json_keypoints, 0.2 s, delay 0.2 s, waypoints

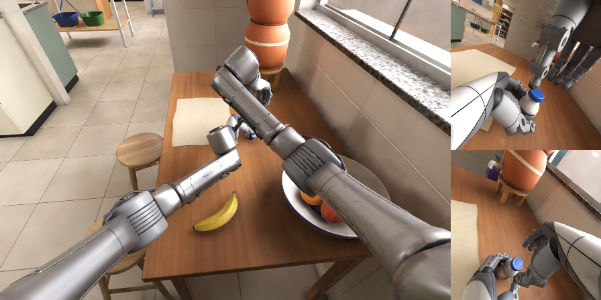R 825 -183 144, 0 0 -100, 70 -72 0, 59, tips 12 13 134, 25 88 136, 6 89 135, -11 89 131. L 824 -183 57, 30 -81 -50, -94 -35 0, 44, tips 13 -19 133, 24 -79 135, 6 -80 135, -11 -80 131. Camera 139 -9 602, 71 -7 -70, -10 -100 0
{"right": {"points": [825.2, -182.4, 264.2, 797.8, -154.2, 144.2, 852.9, -211.0, 144.3], "thumb": [12.5, 13.3, 133.9], "index": [24.8, 88.4, 135.6], "middle": [6.5, 88.8, 135.2], "ring": [-11.3, 89.5, 131.4]}, "left": {"points": [787.5, -85.9, 116.7, 793.6, -194.7, 56.9, 853.8, -172.3, 56.9], "thumb": [13.4, -18.9, 133.4], "index": [24.5, -79.0, 135.0], "middle": [6.3, -79.7, 135.1], "ring": [-11.1, -80.4, 131.3]}}

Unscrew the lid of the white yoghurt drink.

{"right": {"points": [825.3, -182.8, 256.7, 797.9, -154.7, 136.7, 852.8, -211.3, 136.8], "thumb": [12.6, 13.4, 133.9], "index": [24.7, 88.5, 135.6], "middle": [6.5, 88.2, 135.4], "ring": [-11.4, 89.3, 131.3]}, "left": {"points": [787.8, -85.5, 116.5, 803.4, -190.7, 56.9, 843.9, -175.9, 56.9], "thumb": [13.7, -23.2, 134.4], "index": [24.5, -73.0, 135.1], "middle": [6.3, -71.8, 135.2], "ring": [-11.1, -72.2, 131.3]}}
